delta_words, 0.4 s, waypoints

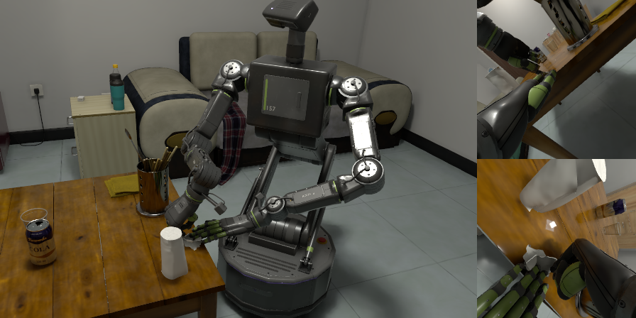R -136 742 1018, 2 92 40, -82 24 -52, 0, tips 21 44 80, 17 47 124, 6 44 74, -10 40 66, -22 39 60. L -24 806 1045, -40 91 -9, 89 41 19, 29, tips 55 -104 74, 27 -143 97, 4 -152 104, -18 -145 98, -40 -123 85. Camera 1323, 2 43 90, 100 -5 0

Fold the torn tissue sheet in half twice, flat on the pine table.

R right 1 down 3 away 1 tipaway 0 open 1t500500499i500503501m500499501r500500501l499500500 L down 2 tipaway 0 open 2t500500500i500500500m500497492r500501501l500500500
